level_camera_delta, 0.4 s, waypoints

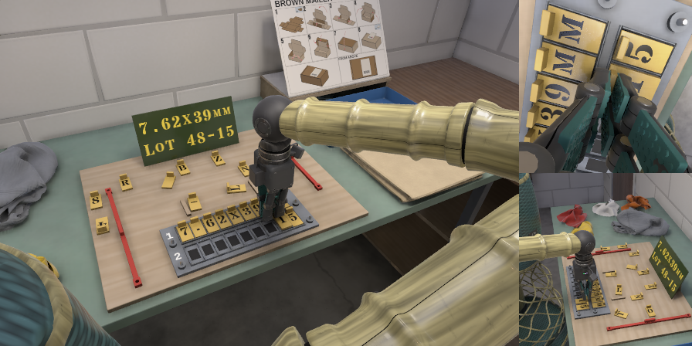R 39 580 618, 1 100 0, 45 0 -89, 5. Base. Camera 632, 1 61 79, 100 -2 0

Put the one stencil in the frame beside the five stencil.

R500504500500501500495 B500500500
